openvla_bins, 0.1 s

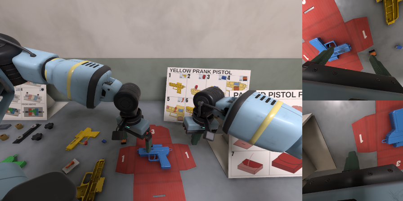R 181 172 457, -1 85 53, -100 3 -6, 0. L -60 167 434, 4 85 52, -85 -25 46, 110. Base. Camera 1230, 0 -85 -53

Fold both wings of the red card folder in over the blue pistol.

129 128 128 128 128 128 0 124 128 130 127 108 114 255 128 128 128
